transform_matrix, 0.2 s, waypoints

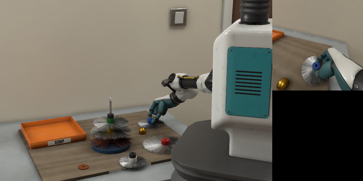R 464 -671 793, 38 37 -85, 70 -71 0, 14, tips 16 27 125, 15 66 125, 7 45 63, -10 43 56, -22 42 51. Base. Camera -97 1001 1468, 34 -89 -29, -93 -36 0
matrix: 0.599 0.704 0.382 0.464 0.597 -0.711 0.372 -0.671 0.533 0.005 -0.846 0.793; gripper: 0.014; thumb: 0.016 0.027 0.125; index: 0.015 0.066 0.125; middle: 0.007 0.045 0.063; ring: -0.010 0.043 0.056; little: -0.022 0.042 0.051
base: 0.000 0.000 0.000

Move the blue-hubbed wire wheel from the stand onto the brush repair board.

matrix: 0.601 0.704 0.380 0.464 0.597 -0.711 0.372 -0.670 0.532 0.003 -0.847 0.792; gripper: 0.000; thumb: 0.015 0.030 0.124; index: 0.016 0.063 0.125; middle: 0.007 0.044 0.065; ring: -0.010 0.042 0.058; little: -0.021 0.041 0.052
